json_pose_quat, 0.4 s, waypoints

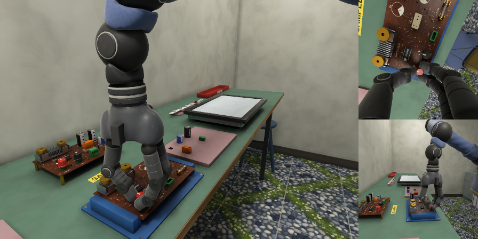R 565 286 57, -1 -1 -100, -89 -45 2, 2, tips 0 -14 176, 15 12 177, -15 10 177. Camera 279 472 311, 65 -69 -31, -73 -69 -1
{"arm": {"position": [0.565, 0.286, 0.057], "rotation": [0.007, 0.853, -0.522, -0.003], "gripper": 0.002, "thumb": [0.000, -0.014, 0.176], "index": [0.015, 0.012, 0.177], "middle": [-0.015, 0.010, 0.177]}}

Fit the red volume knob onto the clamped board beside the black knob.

{"arm": {"position": [0.564, 0.284, 0.053], "rotation": [0.009, 0.853, -0.521, -0.003], "gripper": 0.000, "thumb": [0.000, 0.011, 0.163], "index": [0.015, -0.007, 0.169], "middle": [-0.015, -0.009, 0.168]}}
